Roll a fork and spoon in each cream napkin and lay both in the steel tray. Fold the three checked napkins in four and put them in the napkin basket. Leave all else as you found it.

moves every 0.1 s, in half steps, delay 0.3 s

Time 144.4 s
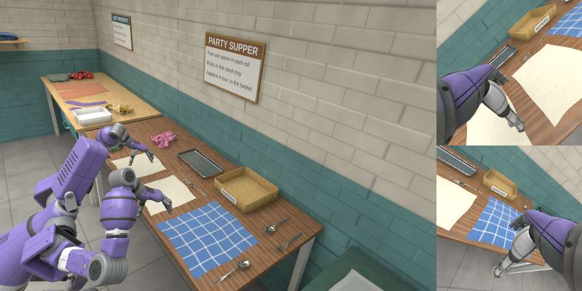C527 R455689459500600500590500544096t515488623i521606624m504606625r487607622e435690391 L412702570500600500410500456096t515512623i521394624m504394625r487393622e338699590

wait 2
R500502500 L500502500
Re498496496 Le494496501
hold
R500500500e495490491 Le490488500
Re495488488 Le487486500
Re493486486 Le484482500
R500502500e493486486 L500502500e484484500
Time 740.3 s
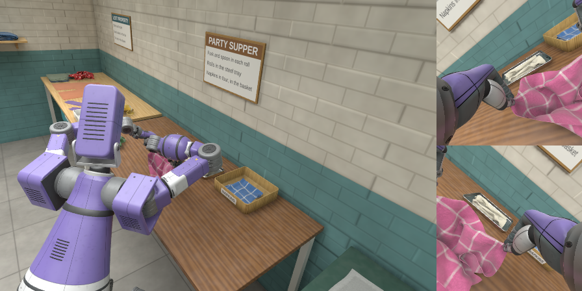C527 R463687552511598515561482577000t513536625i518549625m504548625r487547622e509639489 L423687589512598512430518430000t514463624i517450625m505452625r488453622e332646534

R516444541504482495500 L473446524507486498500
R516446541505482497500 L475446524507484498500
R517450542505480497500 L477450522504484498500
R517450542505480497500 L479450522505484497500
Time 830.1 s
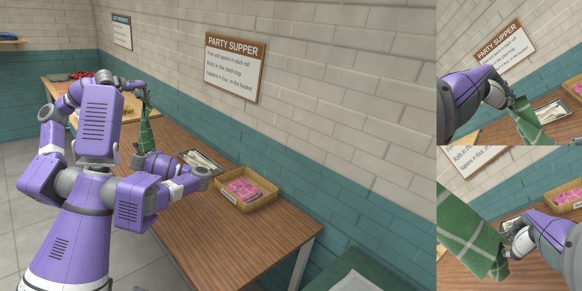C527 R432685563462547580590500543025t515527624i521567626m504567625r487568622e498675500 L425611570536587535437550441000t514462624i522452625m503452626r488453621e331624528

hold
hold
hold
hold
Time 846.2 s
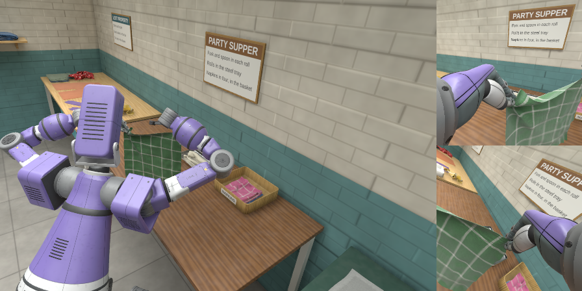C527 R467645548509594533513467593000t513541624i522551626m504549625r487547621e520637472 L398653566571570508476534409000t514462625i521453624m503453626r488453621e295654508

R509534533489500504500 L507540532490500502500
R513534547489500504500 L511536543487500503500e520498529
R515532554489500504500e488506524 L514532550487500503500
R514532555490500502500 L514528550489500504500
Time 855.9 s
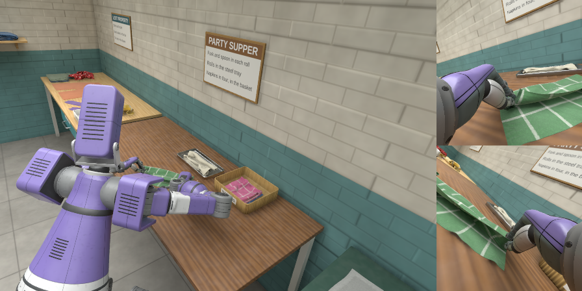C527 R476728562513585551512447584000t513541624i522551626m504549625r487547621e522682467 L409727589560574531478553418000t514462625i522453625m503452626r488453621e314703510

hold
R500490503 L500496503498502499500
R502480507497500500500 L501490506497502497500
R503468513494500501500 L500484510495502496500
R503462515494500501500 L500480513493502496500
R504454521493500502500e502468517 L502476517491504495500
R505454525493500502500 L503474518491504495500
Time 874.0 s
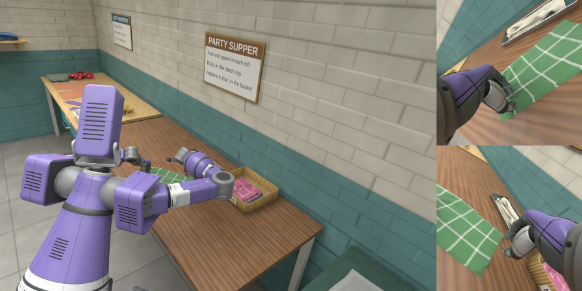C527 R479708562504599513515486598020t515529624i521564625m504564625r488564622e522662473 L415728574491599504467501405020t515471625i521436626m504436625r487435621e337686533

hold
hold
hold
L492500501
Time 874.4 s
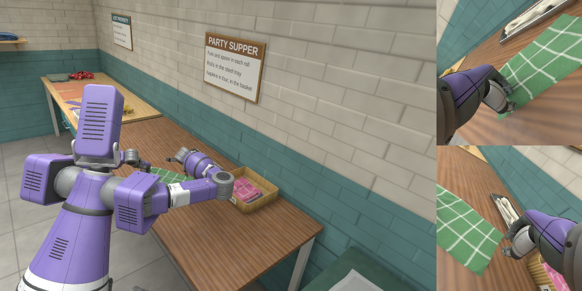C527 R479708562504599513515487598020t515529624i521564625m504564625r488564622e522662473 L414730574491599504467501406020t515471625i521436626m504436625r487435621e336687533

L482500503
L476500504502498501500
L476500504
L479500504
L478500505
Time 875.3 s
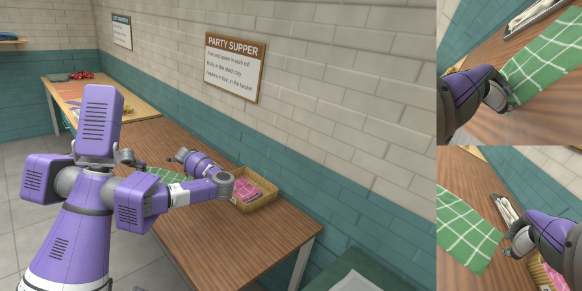C527 R479708562504599513515487598020t515529624i521564625m504564625r488564622e522662473 L406730576490599505468501405020t515471625i521436626m504436625r487435621e330686530

L477500502
L477500502
L477500502
L479500504
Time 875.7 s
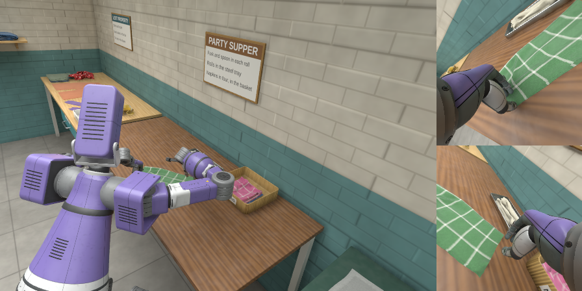C527 R479708562504599513515487598020t515529624i521564625m504564625r488564622e523662473 L402730576490599505468501405020t515471625i521436626m504436625r487435621e326686529

L486500501
L494500501
hold
hold
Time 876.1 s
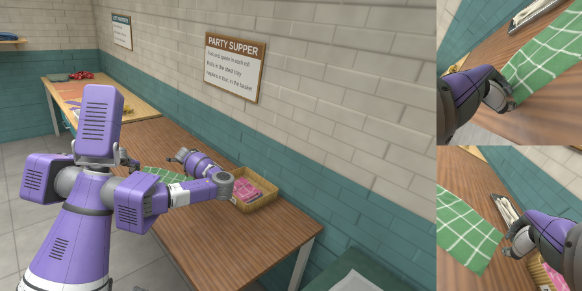C527 R479708562504599513515487598020t515529624i521564625m504564625r488564622e522662473 L398730577490599505468501405020t515471625i521436626m504436625r487435621e322685527

L496490502
L492480504e493484502
L488468508498502499500e487476503
L490462510500504497500
L493456515502502494500
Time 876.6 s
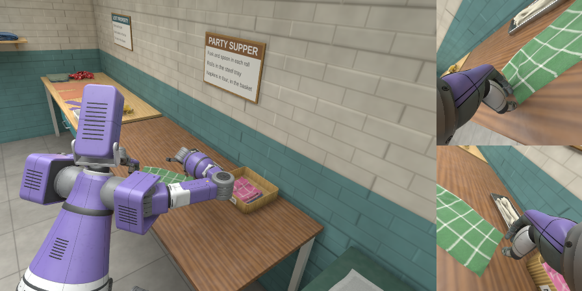C527 R479708562504599513515487598020t515529624i521564625m504564625r488564622e522662473 L397728577490599505468501405020t515471625i521436626m504436625r487435621e321684527

L499450520502502491500
L507452523502502491500
L513452526502504491500
L520458526504504493500
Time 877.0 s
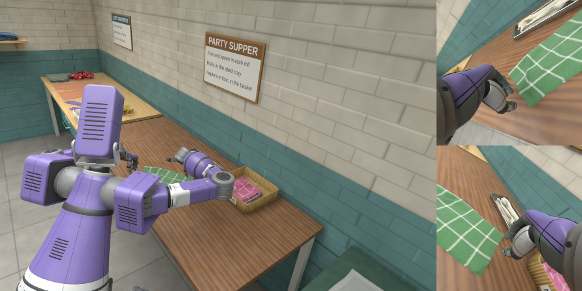C527 R479708562504599513515486598020t515529624i521564625m504564625r488564622e522662473 L396720580494600506466503406020t515471625i521436626m504436625r487435621e319680528

L521464525504502493500
L519474521502502494500
L516482515
L509490508
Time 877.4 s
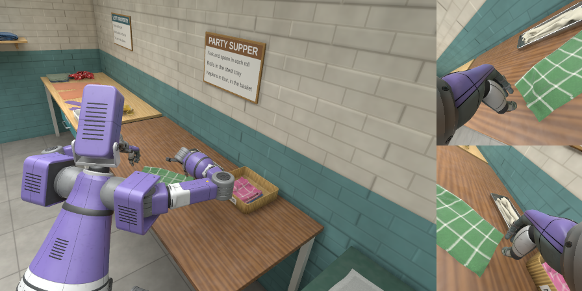C527 R479708562504599513515486598020t515529624i521564625m504564625r488564622e523662473 L399711585500600507465507407020t515471625i521436626m504436625r487435621e322677530

L503496503501500498500
hold
hold
hold
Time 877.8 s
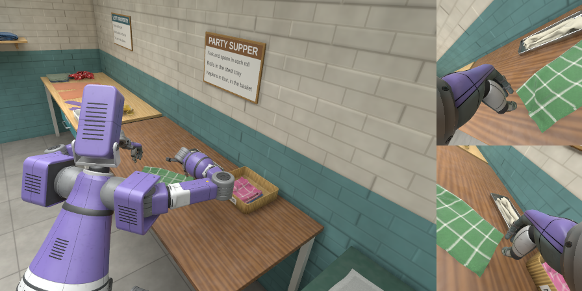C527 R479708562504599513515487598020t515529624i521564625m504564625r488564622e523662473 L402708588502600508464508407020t515471625i521436626m504436625r487435621e324677531

B500501499
B500504496
B500507493
B500509491
B500511489
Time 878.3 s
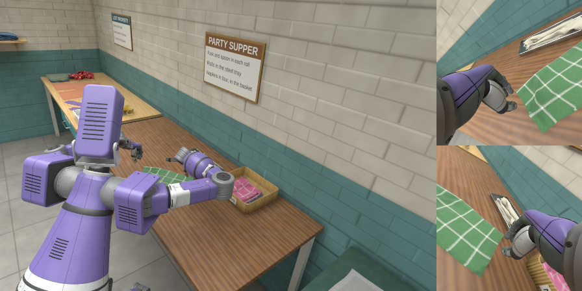C527 R479708561504599513516486598020t515529624i521564625m504564625r488564622e522662473 L402708588502600508464509407020t515471625i521436626m504436625r487435621e323677531

B501514485
B501517482
B501519480
B500521478
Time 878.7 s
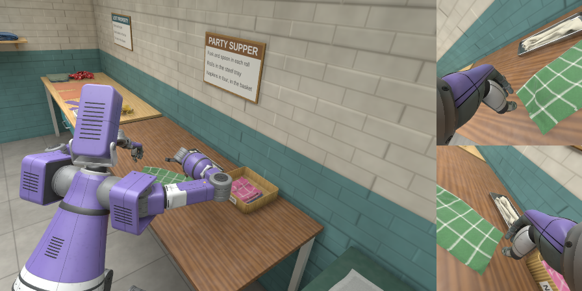C527 R479708560504599513519486597020t515529624i521564625m504564625r488564622e519662470 L402708589502600508461509409020t515471625i521436626m504436625r487435621e322677535

B501523476
B501525474
B501528471
B501530469
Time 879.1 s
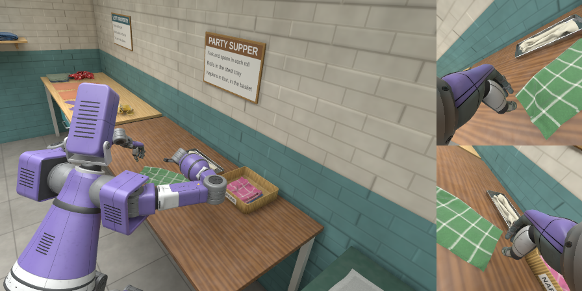C527 R478708557505599513525486596020t515529624i521564625m504564625r488564622e513662465 L404708591503600508455509411020t515471625i521436626m504436625r487435621e321677542

B501532467
B502533466
B502535463
B502536462
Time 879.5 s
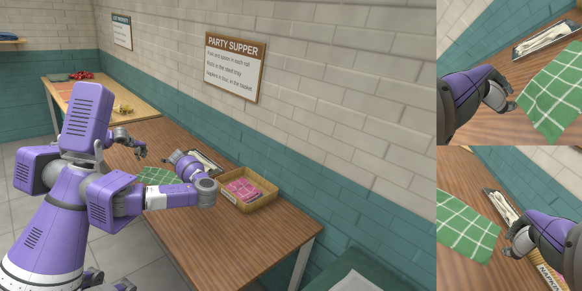C527 R477708554506599512534486593020t515529624i521564625m504564625r488564622e504662459 L406708594504600508447509415020t515471625i521436626m504436625r487435621e319677553

B502537461
B502538460
B502539459
B502540458
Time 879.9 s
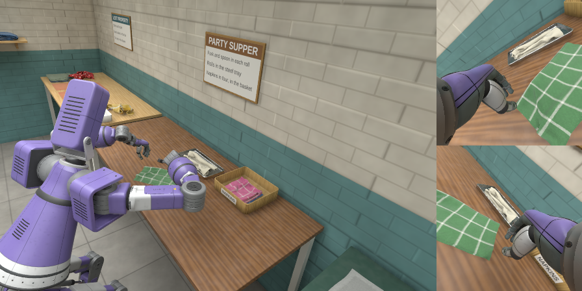C527 R476708549507599512544486589020t515529624i521564625m504564625r488564622e492662452 L410708597504600507438509422020t515471625i521436626m504436625r487435621e319677566

B502541457
B502541457
B502541457
B502542456
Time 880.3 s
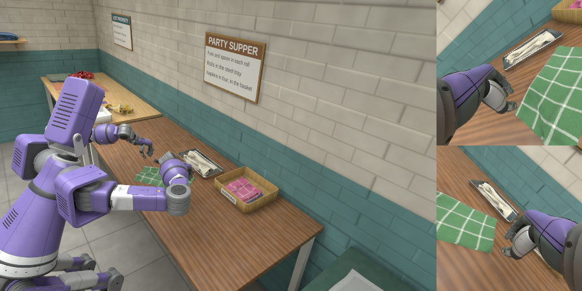C527 R474708545509599511554486583020t515529624i521564625m504564625r488564622e478662446 L414708600505600507429508430020t515471625i521436626m504436625r487435621e320677580

B502542457
B502542456
B503541457
B502540458
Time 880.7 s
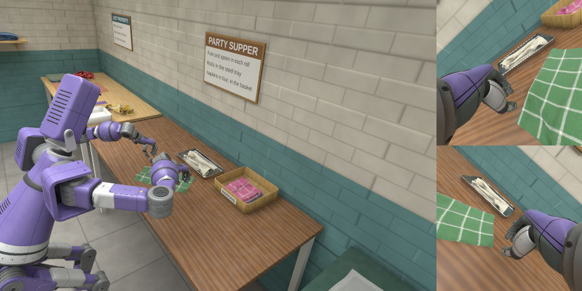C527 R471708540510599509564486575020t515529624i521564625m504564625r488564622e462662442 L419708602506600506421508440020t515471625i521436626m504436625r487435621e323677595

B502540458
B502539460
B502538461
B502537461
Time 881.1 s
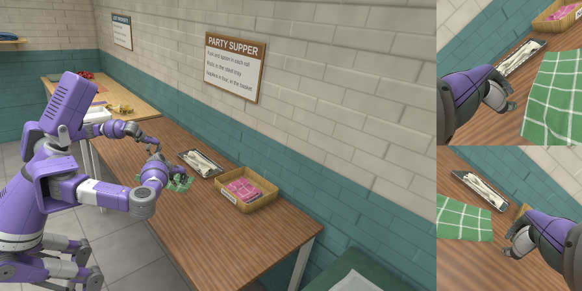C527 R468708536511599508573486567020t515529624i521564625m504564625r488564622e447662439 L424708604507600505414508450020t515471625i521436626m504436625r487435621e327677609

B502535463
B502533465
B501533466
B501531468
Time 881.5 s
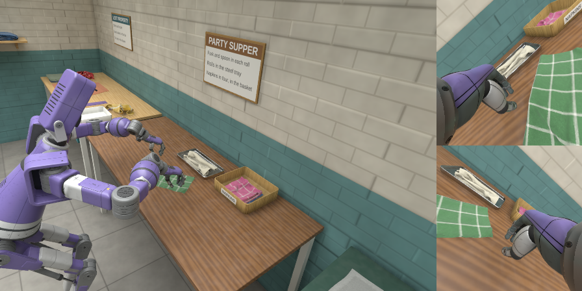C527 R464708533512599507580486558020t515529624i521564625m504564625r488564622e433662439 L428708606507600504409509460020t515471625i521436626m504436625r487435621e333677621

B501529470
B501527472
B501524475
B501522476
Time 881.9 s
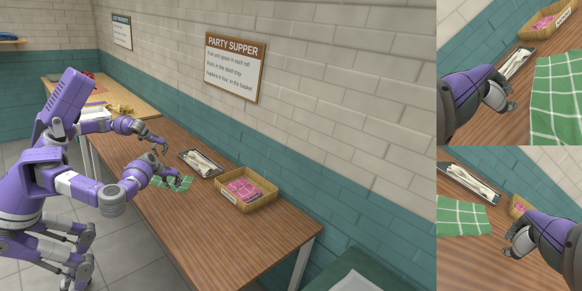C527 R461708530513599506585486550020t515529624i521564625m504564625r488564622e421662440 L432708606508600504405509469020t515471625i521436626m504436625r487435621e339677631

B501520479
B500517482
B500515484
B500513487
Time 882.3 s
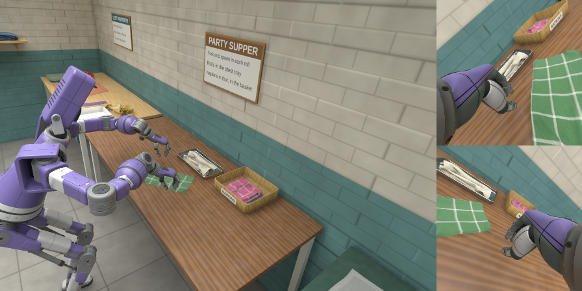C527 R459708529513599505589486544020t515529624i521564625m504564625r488564622e413662441 L435708606508600503403509475020t515471625i521436626m504436625r487435621e344677637

B501510490
B500507492
B500505494
hold
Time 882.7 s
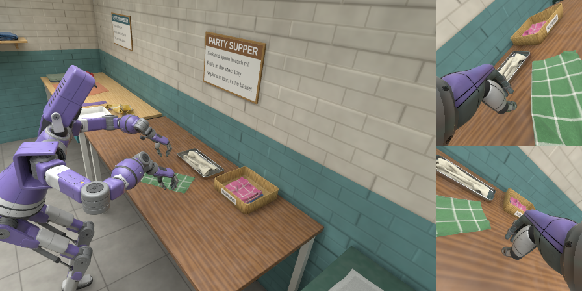C527 R457708528513599504590486541020t515529624i521564625m504564625r488564622e408662443 L437708607508600503403509479020t515471625i521436626m504436625r487435621e347677641

hold
hold
hold
hold
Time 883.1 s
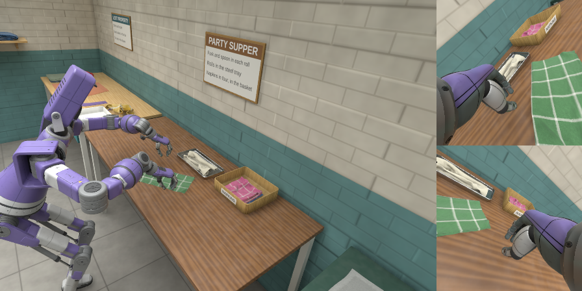C527 R457708527513599504591486540020t515529624i521564625m504564625r488564622e406662443 L437708606508600503402509480020t515471625i521436626m504436625r487435621e348677642

R501500514500504500500t500498500i500502500m500502500r500502500 L502500501500504500500t500501500i500499500m500499500r500499500
R504500527499508502500t500492500i500508500m500507500r500508500 L502500501497508500500t500507500i500493500m500493500r500493500
R504502542499512502500t500487500i500513500m500513500r500513500 L503502503496510502500t500512500i500488500m500488500r500489500
R504502552497516503500t500484500i500516500m500516500r500515500 L503504505496514502500t500516500i500484500m500484500r500488500
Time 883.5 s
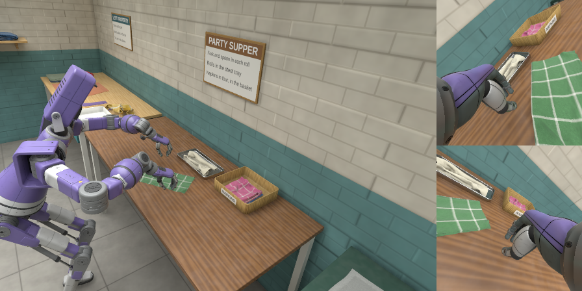C527 R457708528513599504591486539021t515529624i521564625m504565625r488565622e407662444 L438708606508600503402509481020t515471625i521436626m504436625r487435621e348677642

R500506557497518503500r500512500 L505504504496516502500t500512500i500488500m500488500r500487500
R497508557496520502500 L506504502494518501500m500493500
R494510555496520502500e523500573 L506506502493518502500
R490510554497520503500e519498572 L506508502493518502500r500499500
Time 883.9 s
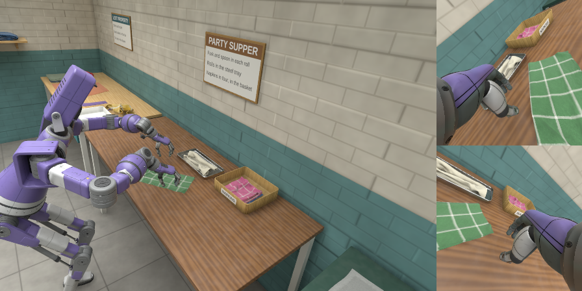C527 R458709538511599501595489529054t515513624i521581625m504582625r488581622e413663456 L438709607507600499401507491053t515487625i521419626m504419625r487421622e346677642

R485510550497520503500 L509510502494518501500
R482514544497520503500 L509508502494518501500
R478514539497520503500 L510508500494518501500
R472514537497522503500 L510510500493518502500
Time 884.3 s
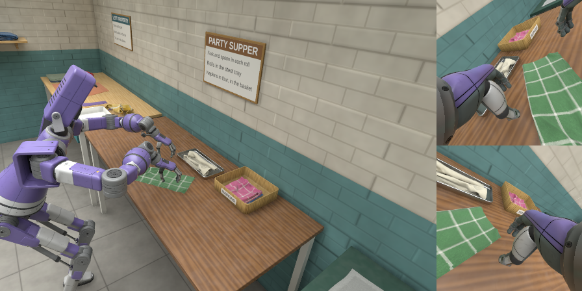C527 R456711549509600497599492515057t515511624i521583625m504583625r488584622e417664471 L440710607506600494400506504057t515489625i521417626m504417625r487416622e346677642

R465516533497524503500 L513512497495520503500
R458520530497526503500 L515514497495522503500
R453524526497528503500e496512559 L521516494495522503500
R451526522496528505500 L522520492495522503500
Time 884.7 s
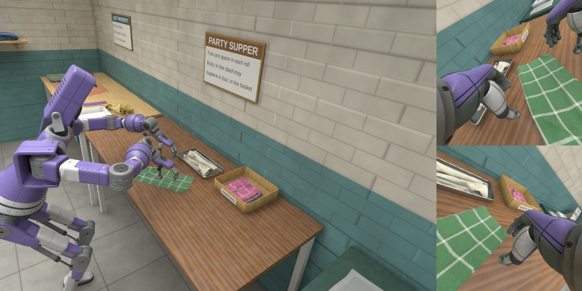C527 R450714557506600494600494499057t515511624i521583625m504583625r488584622e418666484 L442712607503599489402504517057t515489625i521417626m504417625r487416622e347678641

R458530517496526505500 L518522491496522502500
R467534515496524505500e492512545 L514526493496520502500
R478534511499518502500e495500532 L508528494
R488534508500512500500e496502517 L505528494499504502500
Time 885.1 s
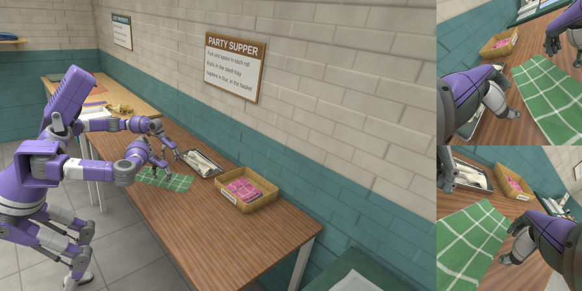C527 R440720561501600492598497479057t515511624i521583625m504583625r488584622e416670495 L446716605498599485406503533057t515489625i521417626m504417625r487416622e353680637

R495530503 L503524497
R496524502499502502500 L501516498
R497514500 L501508498
hold
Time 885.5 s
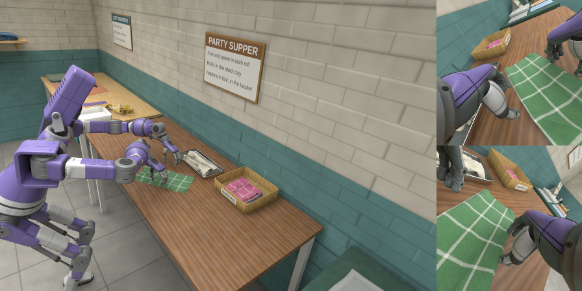C527 R437727563500600491595497470057t515511624i521583625m504583625r488584622e415671500 L447722604496599484407503538057t515489625i521417626m504417625r487416622e355682635

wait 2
R500502500
R501506498
R501508498503500500500
R501508498
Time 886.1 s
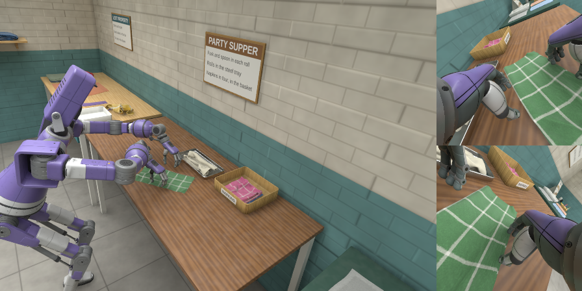C527 R437728563499600491595498469057t515511624i521583625m504583625r488584622e415672500 L447723604496599484407503538057t515489625i521417626m504417625r487416622e355683635

R501508498
R501508498
hold
hold
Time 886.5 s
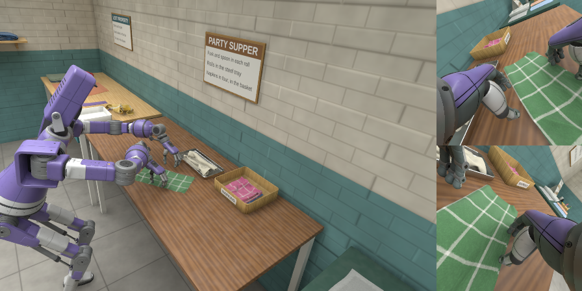C527 R437730563499600492595498469057t515511624i521583625m504583625r488584622e415673500 L447723604496599484407503538057t515489625i521417626m504417625r487416622e355683635

hold
hold
R500502500
R500504500
hold
R500504500
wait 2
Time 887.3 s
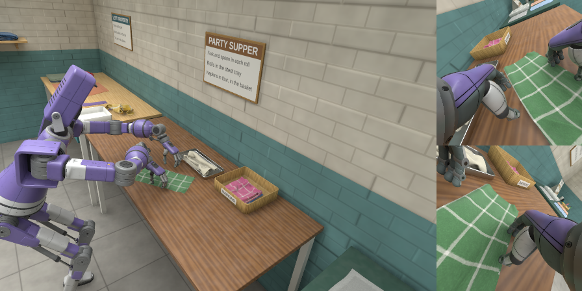C527 R437731563499600492595498469058t514510624i521583625m504583625r488584622e415673499 L447723604496599484407503538057t515489625i521417626m504417625r487416622e355683635

hold
R500504503
R501504506
R501502508t501500500
R501502508t502499501
R501504508t503499501
R502504507
R501504506
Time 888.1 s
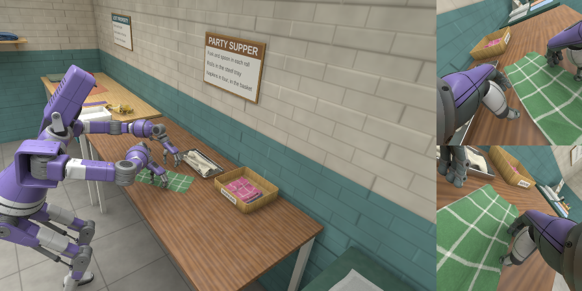C527 R437731564499600492595498469058t513510624i521583625m504583625r488584622e415674501 L447723604496599484407503538057t515489625i521417626m504417625r487416622e355683635

R500504503t504500500
Rt504501500
hold
hold
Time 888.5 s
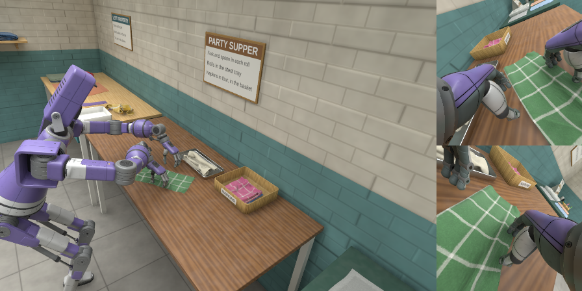C527 R438731565499600492595498469059t514509625i521583625m504583625r488584622e415674502 L447723604496599484407503538057t515489625i521417626m504417625r487416622e355683635

R500504500501502498500t503501500 L498504496
R498504499505502497500 L498506490
R500504497509500495500 L495510483
R500504497512500495500 L495510478
R498504499512500495500 L495512475
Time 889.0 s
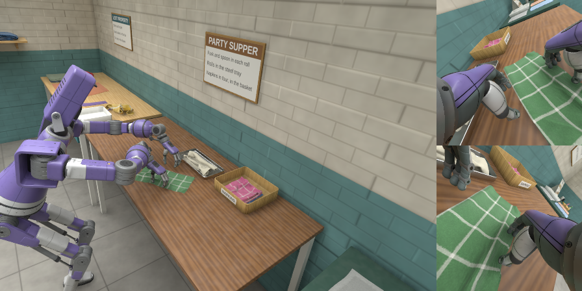C527 R438731565499600493595498469058t515510625i521583625m504583625r488584622e415674501 L447723603496599484407503538057t515489625i521417626m504417625r487416622e355683635

R498504499514500496500t502501500 L494512472
R500504497515500494500t502501500 L494514472e500502500
R500504497514500493500 L494516472
R498504499509500495500 L497516482
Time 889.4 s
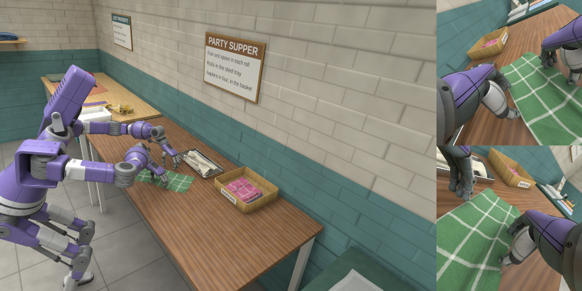C527 R437731565502600502595498469058t516510624i521583625m504583625r488584622e415675496 L446725598496599484407503538057t515489625i521417626m504417625r487416622e354685635

R500504500 L499518489
R500504500503500500500t501501500 L498516496
L498514499
Rt500501500 L500508500
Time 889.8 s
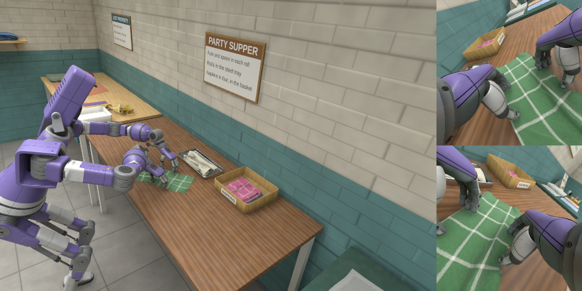C527 R437731565506599510595498469058t516510624i521583625m504583625r488584622e416676493 L445728594497599484407503538057t515489625i521417626m504417625r487416622e354686634

hold
hold
hold
R502506501t499501500 L500504500
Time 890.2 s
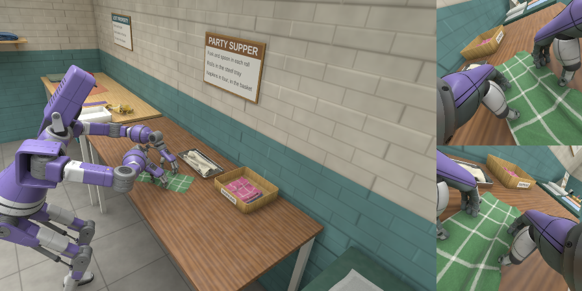C527 R437731565506599511595498469058t516510624i521583625m504583625r488584622e416676493 L444731593496599484407503538057t515489625i521417626m504417625r487416622e354686634

Rm500501500 L500506500
L501508498
R500508500 L501510498
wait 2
Rt499503500i500498500m500499501r500498500 Lt501498500i500501500m500502500r500502500
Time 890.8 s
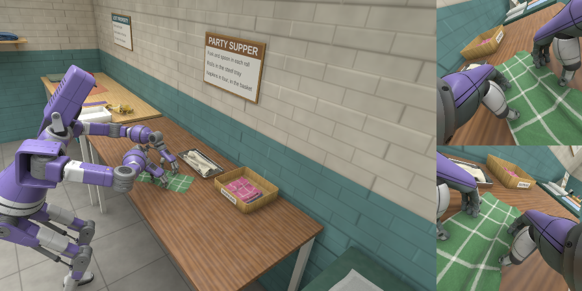C527 R438731565506599511595498469058t515510624i521583625m504583625r488584622e416676493 L445731593496599484407503538058t515490625i521417626m504417625r487416622e354687634

Rt499506500i500495500m500495500r500495500 Lt500495500i500505500m500505500r500505500
Ri500495500 Lr500505500
Rt500505500i500495500m500495500r500495500 Li500505500m500505500r500505500
Rt500505500i500495500m500495500r500495500 Lt500495500i500505500m500505500r500505500
Ri500495500r500495500 Li500506500m500505500r500505500
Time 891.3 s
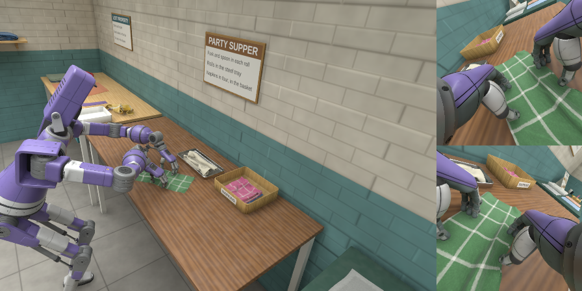C527 R437731565506599511595498469052t515512624i521579625m504580625r488580622e416676493 L445731593496599484407503538054t515489625i521421626m504420625r487420622e354687634

R503510500t500505500i500495500m500496500r500495500 Lt500495500i500506500m500505500r500505500
Ri500495500m500496500r500495500 Lt500495500i500506500m500505500r500505500
R501508498t500505500i500495500m500496500r500495500 Lt500495500i500506500m500505500r500505500
Rt500506500i500495500m500496500r500495500 Lt500494500i500506500m500505500r500505500
